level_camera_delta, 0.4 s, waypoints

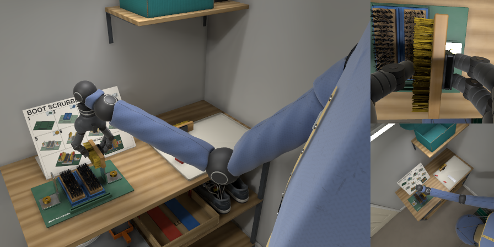R -342 727 1010, -5 99 14, 83 -3 55, 47, tips 0 -35 176, 15 35 178, -15 34 178. Base. Camera 901, 0 52 86, 100 -1 0

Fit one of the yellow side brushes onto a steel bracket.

R500507499500500500485t500527491i500479494m500477494 B500500500
